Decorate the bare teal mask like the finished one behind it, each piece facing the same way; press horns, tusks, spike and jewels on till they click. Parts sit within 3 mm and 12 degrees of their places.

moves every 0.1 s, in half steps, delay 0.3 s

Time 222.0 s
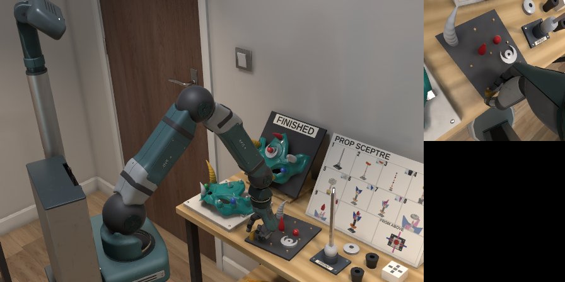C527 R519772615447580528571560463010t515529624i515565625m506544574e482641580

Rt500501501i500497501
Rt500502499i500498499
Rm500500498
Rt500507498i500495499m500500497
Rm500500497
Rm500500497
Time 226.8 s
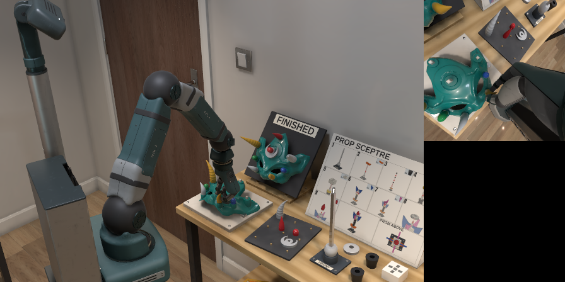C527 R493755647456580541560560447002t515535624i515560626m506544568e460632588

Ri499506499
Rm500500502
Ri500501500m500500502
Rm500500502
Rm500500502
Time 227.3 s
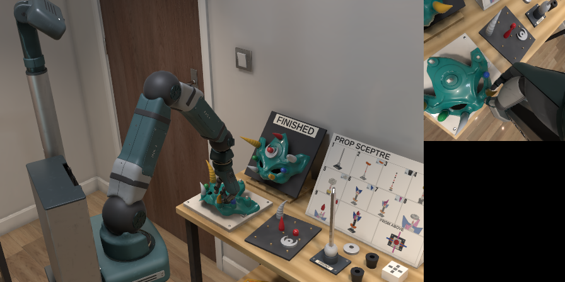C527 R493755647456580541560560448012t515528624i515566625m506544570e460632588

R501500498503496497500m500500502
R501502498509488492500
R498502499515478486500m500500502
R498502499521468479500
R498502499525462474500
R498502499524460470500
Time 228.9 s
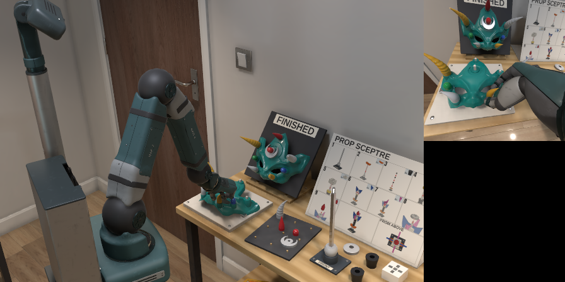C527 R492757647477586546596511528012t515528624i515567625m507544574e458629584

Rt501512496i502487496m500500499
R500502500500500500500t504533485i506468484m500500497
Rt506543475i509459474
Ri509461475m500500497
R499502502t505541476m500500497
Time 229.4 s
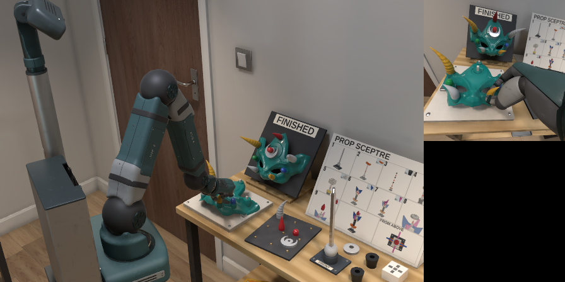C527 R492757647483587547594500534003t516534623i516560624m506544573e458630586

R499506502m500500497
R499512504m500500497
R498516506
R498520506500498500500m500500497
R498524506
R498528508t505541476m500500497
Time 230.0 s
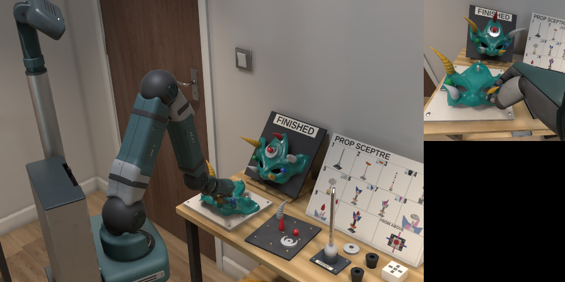C527 R492757647483586547594500534001t516535623i516559624m506544568e459631587

R499530508
R499530508
Rm500501499
hold
hold
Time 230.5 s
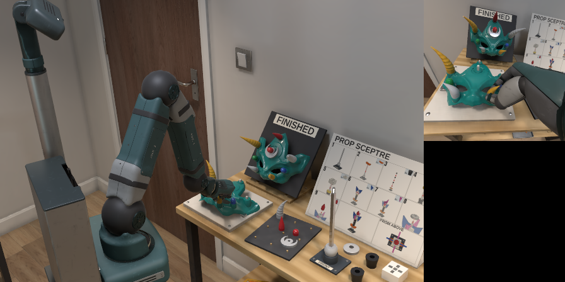C527 R492758647483586548594499535001t517535623i516559624m506544564e460631588

R498520506
R499512504
R499506504
R499500502497500501500
R499496502
R499496502
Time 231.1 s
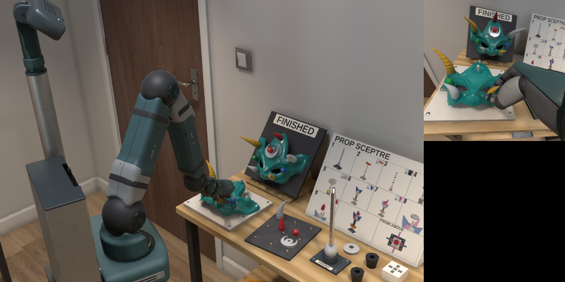C527 R492758647483586548594499535002t517535623i516559624m506545563e459631587

R499496502
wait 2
R499500502t502523491i504478491
R499502502t500501500i500499500
Rt500498500i500502500
Rt500497500i499504500
Rt500497499i500504499
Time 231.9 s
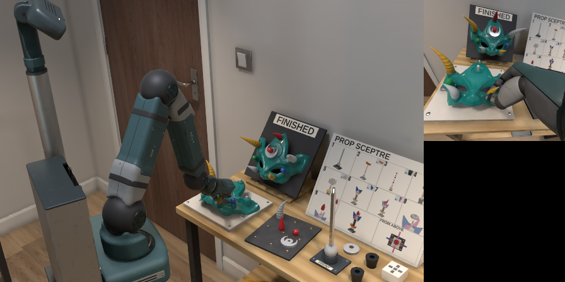C527 R492757647483587547594500535002t516535623i516559624m506545563e459630586

Ri500503500
R499498497t500496500i500499500m500500501
R500482494500502500500t500496501i500500501m500499505
R506466487500504500500t499496502i499503501m500498510
R529464476504512501500
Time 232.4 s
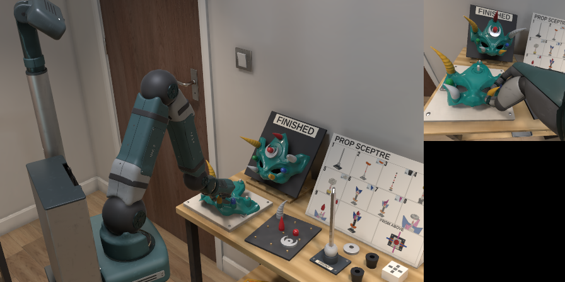C527 R492758647483586547594500535009t516531623i516565624m506545563e459631587

R551476466508522502500m500500505
R574496459510530503500m500500502
R587512452511534504500m500501502
R594520448514536502500
R597522447514536502500
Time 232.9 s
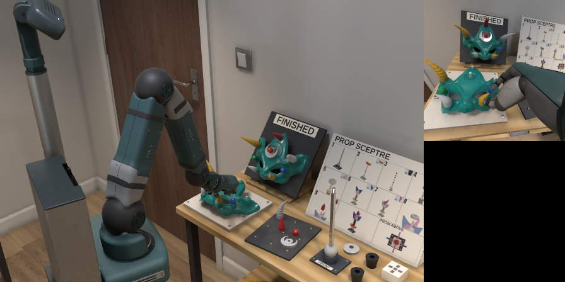C527 R497751643486585551596500527015t515526625i515568625m506543573e457627580

R599524446514536502500
R600524444515534500500
R595522446515532500500
R587520450513530500500
R567516461511522499500
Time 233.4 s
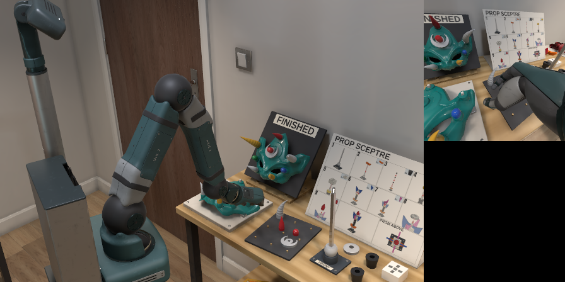C527 R521755632500578563600502497015t515526625i515568625m506544574e470632579

R547510471506514500500
R524506483503508499500
R511502491
R506500495
hold
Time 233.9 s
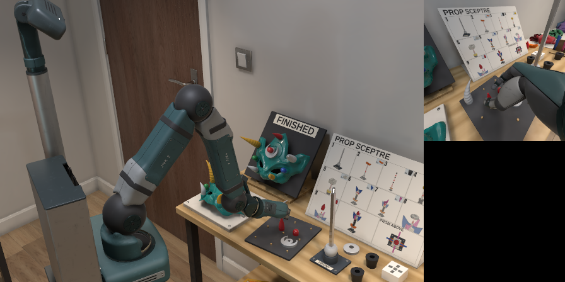C527 R539759622514571569597504476015t515526625i515568625m506544574e481639578

hold
hold
hold
R503516505
R505534512
R505546516500498500500
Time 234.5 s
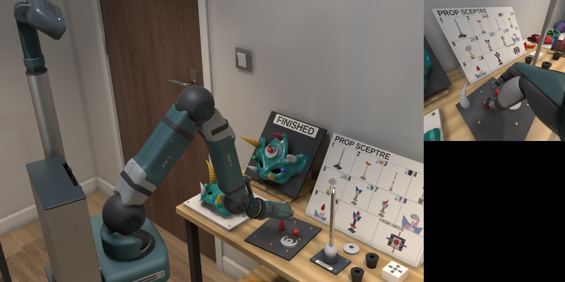C527 R542760621516571569596503474015t515526625i515568625m506544574e482639577

R505546518500498500500t500502500i500498500
R502538513500498500500t500506499i501495499m500500499
R501528511t500503500i500497500m500499500
R501514504t500504499i500497499m500500499
R501504503500500500500t500499500i500501500m500500501
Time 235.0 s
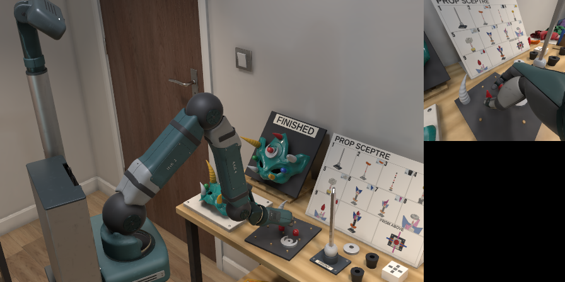C527 R543769624515571569597504476013t515527625i515567625m506544574e487646581

Rt500499500i500500501
Rt500503500i500497500
Ri500495500
Rt500504500i501494500
Rt500504500
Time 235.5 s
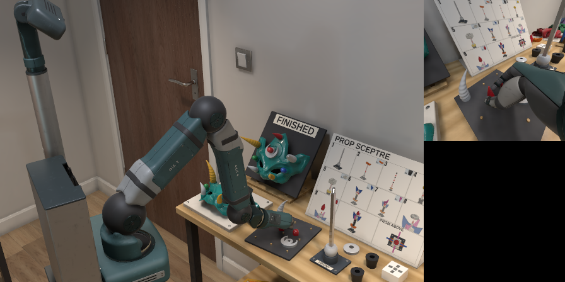C527 R543771625514571569597504476010t515529624i515565626m507544575e489650583

Rt499500500i500499500
Rt500504498i500496498m500500499
Rt501508497i501492497m500500497
Rt501509497i501491497
Rm500500497
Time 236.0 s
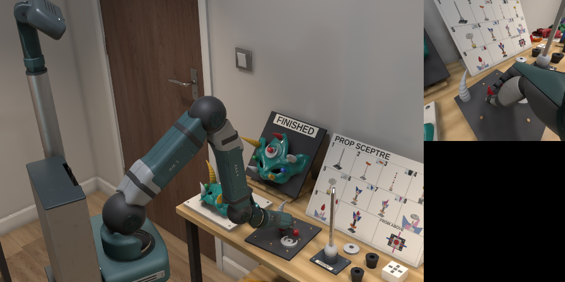C527 R543771625514571569597504476004t515533625i516560626m506544575e489650583

Rm500500497
Rm500500497
Rm500500497
hold
R500498500m500500497
R500484500
R499470502m500500497
R490458518500496500500
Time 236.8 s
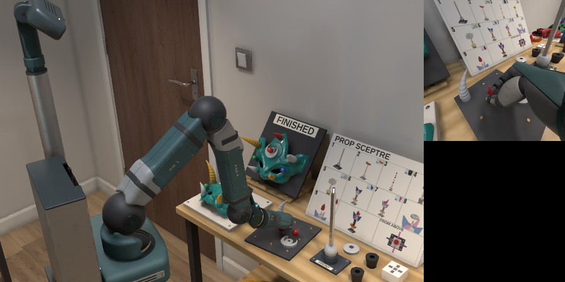C527 R543771625514571569597504476002t516534624i516559625m507544569e489650583

R479456539500490500500m500500497
R467460565500484500500
R456466585500480500500
R451470594500478500500
R448472597500478500500
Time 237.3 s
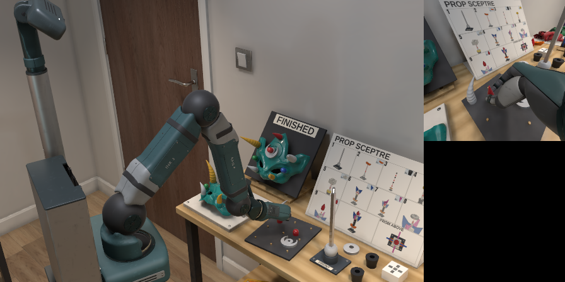C527 R541764629512571570598504479002t516534624i516559625m507544564e484644582

R448472597500478500500
R448472597500478500500
R448472597502480501500
R448472597502480501500
R450474591500482500500
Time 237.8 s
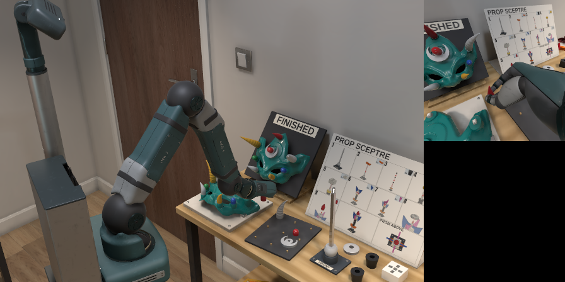C527 R529756651499571570600504497002t516534624i516559625m507544563e474639588

R456476580500484500500
R467482559500488500500
R477488539502492501500
R487494521
R494498511
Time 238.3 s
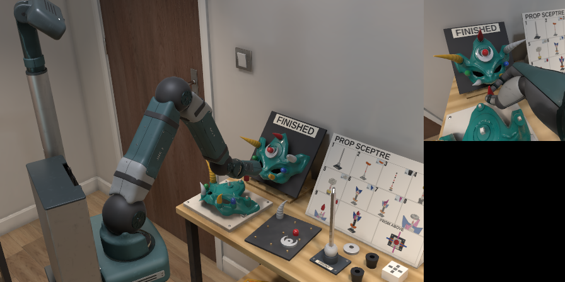C527 R518750672488571569599504513002t516534624i516559625m507544563e466639594

hold
hold
hold
hold
hold
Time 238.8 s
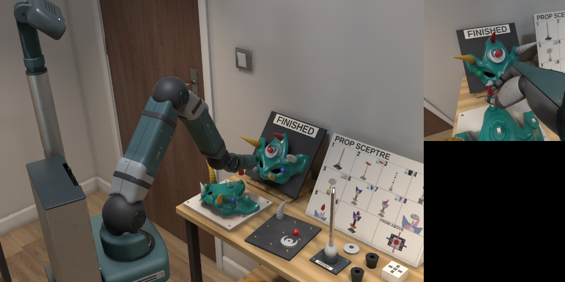C527 R513748680485570569598504518002t516534624i516559625m507544563e465639596

R495510496499498497500
R492520493
R493524496501498498500
R497522497
R498516499
R500510500498498499500
R500506500492496498500
R499502502484490497500
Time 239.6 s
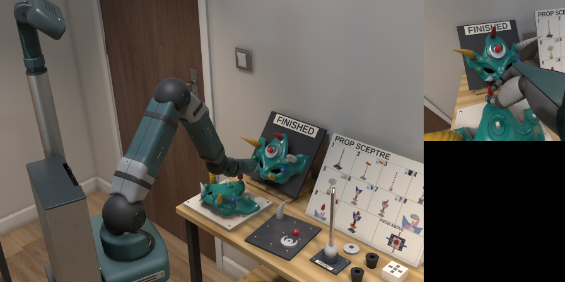C527 R512752679485571569598503519002t516534624i516559625m507544563e466641598

R501498504475484494500
R501498504467478492500
R500498506466472489500
R500498506466470487500
R500498506467466485500
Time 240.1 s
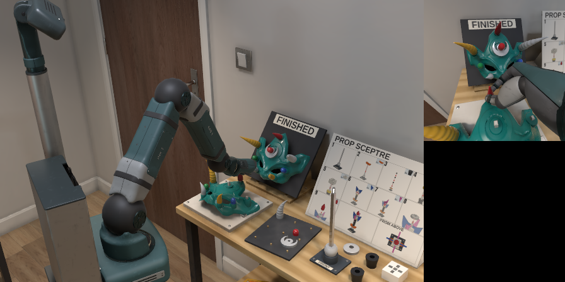C527 R512753679483578560597502525002t516534624i516559625m507544563e466641598

R500500506469466486500
R500498506471464485500
R498496506474462483500
R498496506476462482500
R498498506479462481500
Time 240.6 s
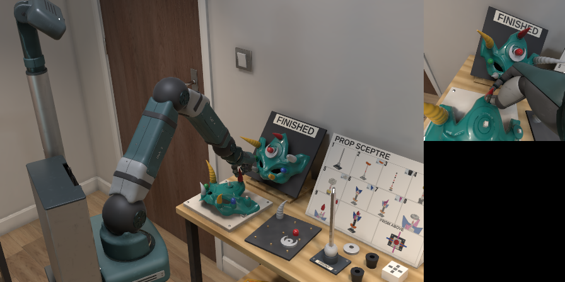C527 R512754680481594530587502550002t516534624i516559625m507544563e465640597

R496500505483462482500
R497500503485464482500t500505499i501495498m500501500
R497500503490472486500t499502500i500497499m500501501
R497500501495482490500m500500502
R498502499499496497500m500499503
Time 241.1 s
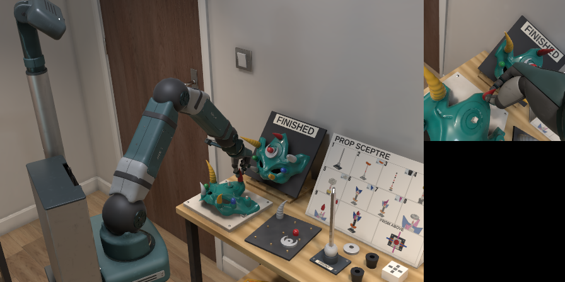C527 R512753680491599505566502575002t517534624i516558625m507544563e464641599

R500502500503508505500
hold
R500502500501504503500
hold
hold
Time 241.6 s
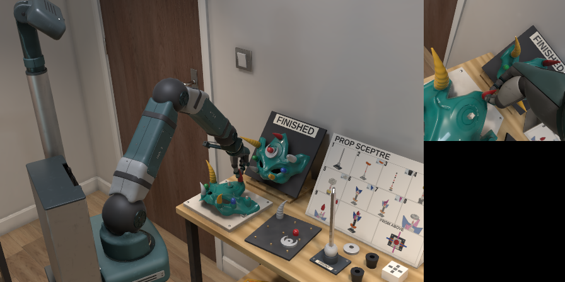C527 R512753680497600499557502582003t517534624i516559625m507544566e464642599

hold
Ri501497499m500500501
Rt500501500i500499500
Rt500499500i500501500m500500499
Rt500497500i499503500m500500499
Rt500495500i500505500
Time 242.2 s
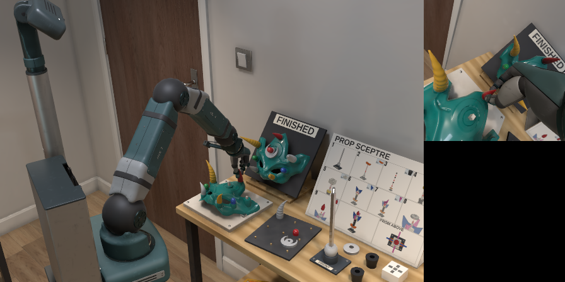C527 R512754680496600500559503581003t517533624i516559625m507544566e464642600

hold
Rt500497500i500503500m500499503
Rt499499500m499500505
Ri500501500
Rm500501504
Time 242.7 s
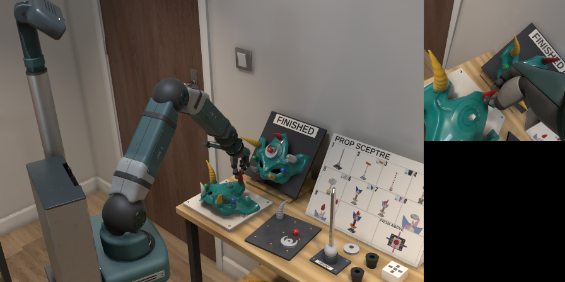C527 R512754680496600500559503581010t517529624i516564625m507544566e464642600

R501502498m500500502
R500502500500492494500t499500500m500500502
R498502499500484487500m500500502
R496500501498474480500m500500502
R494502500496466473500i499500500
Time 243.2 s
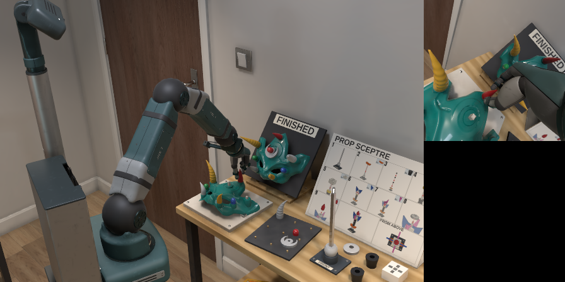C527 R512754680496600500558502581011t516528624i516565625m506544572e464642600

R494502500496460467500
R494504500494458465500
R492504498495460463500
R492504498495460463500
R492504499494460460500
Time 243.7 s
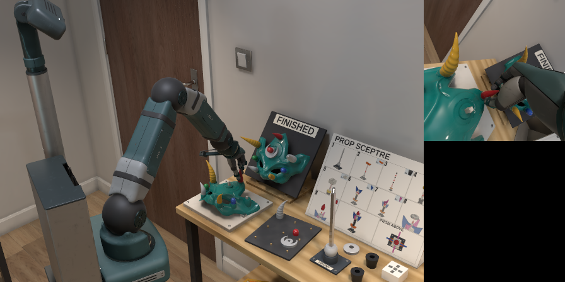C527 R512754680515599499537495593012t515528624i515566625m506543574e463641600

R492504499494462460500
R494506498493466462500
R495504496494470467500t500501500
R496504499495478475500t501507499i501494499m500500499
R498502499497486482500t500505500i500496500m500500501
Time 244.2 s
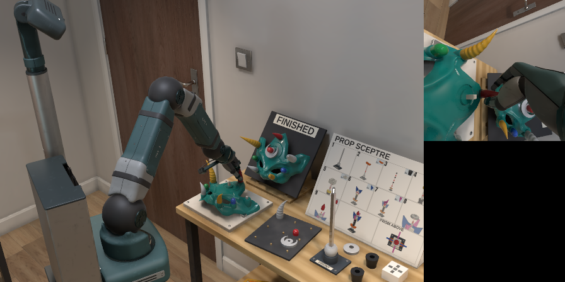C527 R511755680547588505500494600012t515528624i515566625m506543574e461641600

R498502499499492491500t500504500i500496500m500500501
Rt499503500i500497500
Rt500498500i500498500
R500500500500500500500t502517494i503484494m500500498
Rt504534484i506468484m500500497
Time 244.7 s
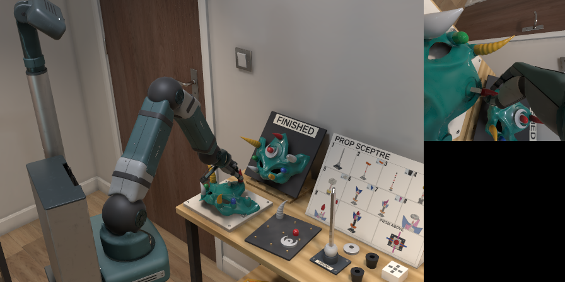C527 R511755680563577512481500598005t515532624i515562625m506543574e461641601

Rt506544473i509460473m500500497
R502504501t507542475m500500497
R502508501t507542475i509459473m500500497
R504514501m500500497
R506518502m500500497
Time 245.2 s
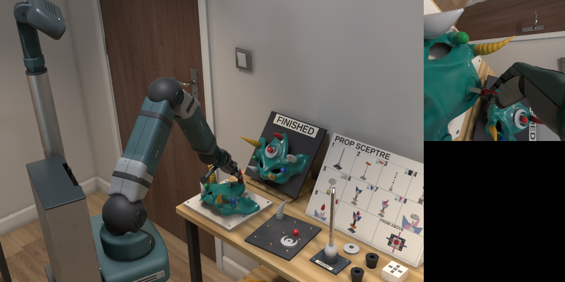C527 R511755680563577512481500598000t515536623i516559625m507543572e461641601

R506520502
R506524502m500500497
R506528502
R508530502m500500497
hold
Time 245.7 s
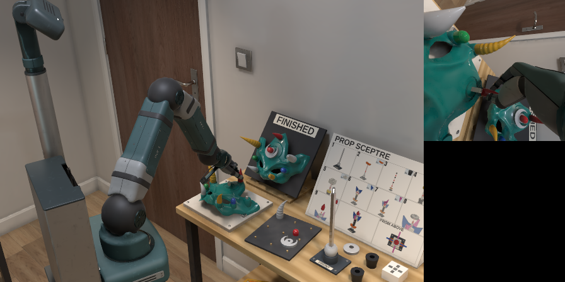C527 R511756680563576513481499598000t514536623i516559625m507544567e461642602

hold
Rm500501499
hold
R505528504
R503520503
R502512501
R502504501
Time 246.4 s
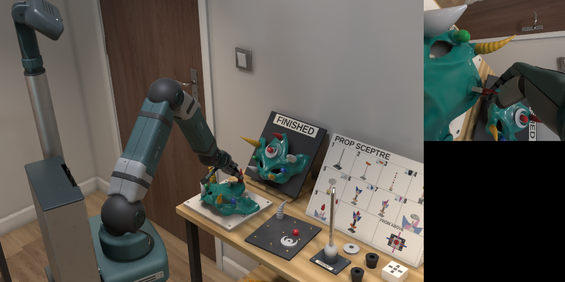C527 R511756680564576513481499598000t514537623i516560625m507545563e461642602

R500500500
R502496501
R502494501
hold
hold
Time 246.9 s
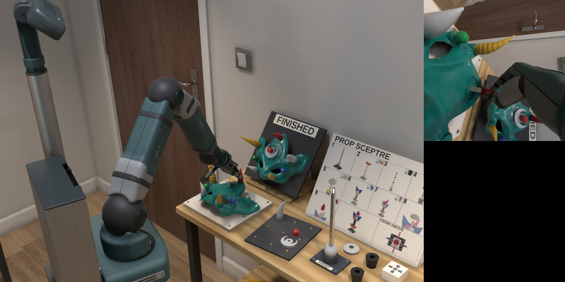C527 R511755680563577512481500598000t515537623i516560625m507545563e461641601

hold
Rt504532484i507467482
Rt501512496i502488496
R500502500t500499500i500501500
Rt500497500i500503500
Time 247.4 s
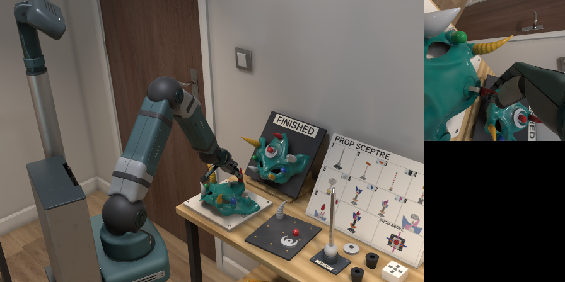C527 R511755680563577512481500598000t515537623i516559625m507545563e461641601

Rt500496500i500505500
R500502500t500496500i500502500m500500502
R500504500i499500500
R498504499t500502501i500497500m499499511
Ri500497500
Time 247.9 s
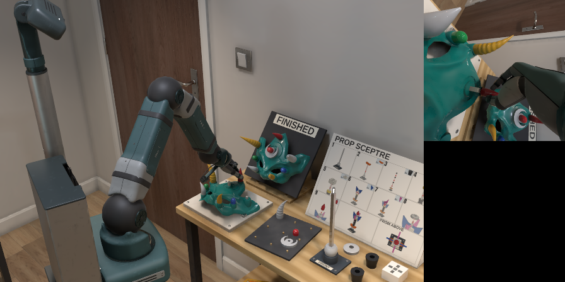C527 R511755680563577512481500598007t515532623i516564625m507545563e461641601

Ri500496501
Rt500504500i500496500
Rt500501500i500499500
Rt502518494i503483493m500500498
Rt505535483i507467482m500500497
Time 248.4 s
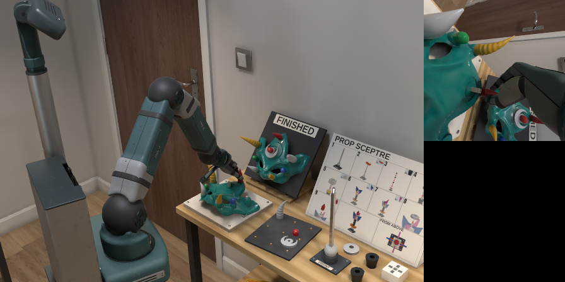C527 R511755680563577512481500598005t515533625i515562626m506543574e461641601

Rt507545473i510458472m500500497
R500502500m500500497
R502506501m500500497
R502510501m500500497
R504514501m500500497
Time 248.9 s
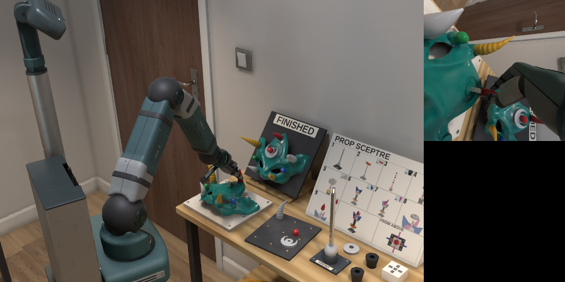C527 R511755680563577512481500598001t515536624i516559625m506544572e461641601

R504518501
R506522502m500500497
R506524502
R506526500m500500497
R508528502
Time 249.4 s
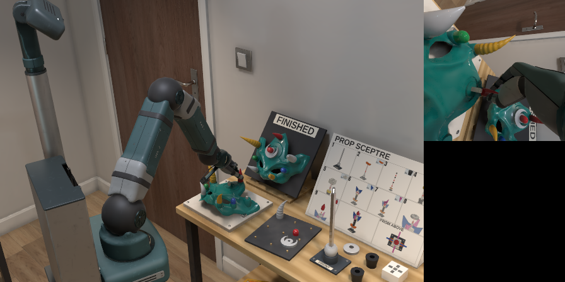C527 R511756680563576513481499598000t513536623i516559625m506544568e461642601

Rm500501497
R506528502
hold
hold
R508528502
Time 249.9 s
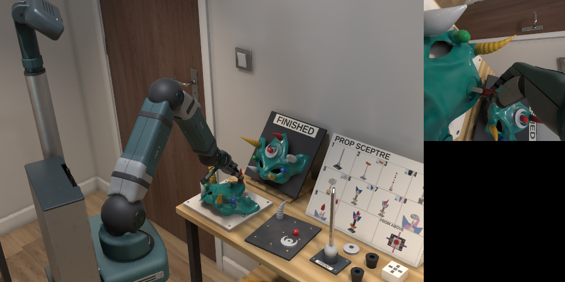C527 R511756680564576513481499598001t513537623i516559625m506545563e461642602

R510530503
R510530503497502503500
R511530504
R509530505
hold
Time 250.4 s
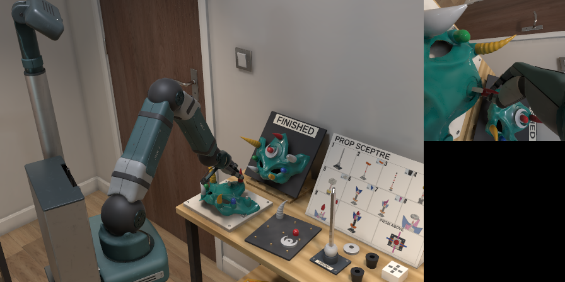C527 R511756680564576513481499598001t512537623i516560625m506545563e462642602

R507530504496498501500
R505530504
R506530502
R506530500497500501500
hold
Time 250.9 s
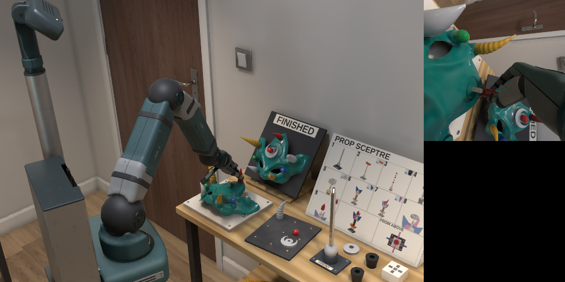C527 R511756680563576513482499598001t512537623i516560625m506545562e462642602

R509530499
R510530501
R512528502
R511528504
R511530506
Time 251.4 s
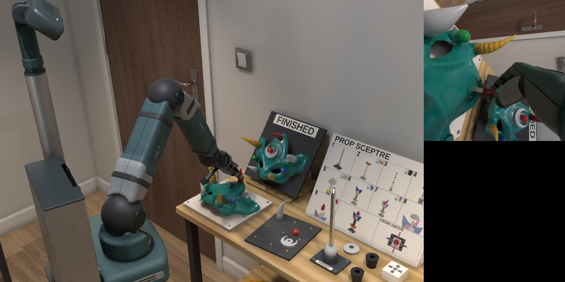C527 R511756680564576513482498598000t512537623i516560625m506545562e462642602

hold
hold
R508520502
R504512501
R502506501
R500500500
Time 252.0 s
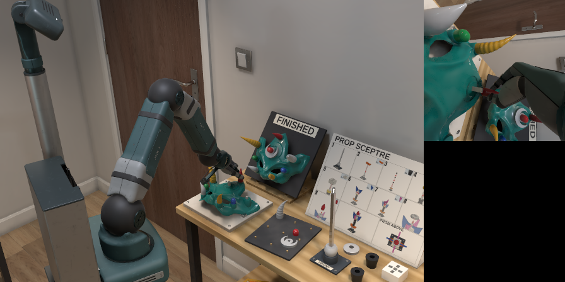C527 R511756680564576513482498598000t512537623i516560624m506545562e462642602

R500498500
R502498501
hold
R503498499
hold
